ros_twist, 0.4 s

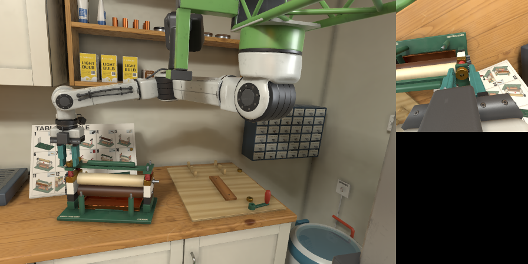R 686 521 1093, 0 0 -100, 16 99 0, 31. Base. Camera -210 300 1423, 94 -25 -23, -24 -97 6

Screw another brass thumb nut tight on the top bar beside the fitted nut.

twist: {linear: {x: 0.000, y: 0.000, z: 0.000}, angular: {x: 0.00, y: 0.00, z: 2.09}}
gripper: {position: 0.031}
cmd_vel: {linear: {x: 0.000, y: 0.000}, angular: {z: 0.000}}
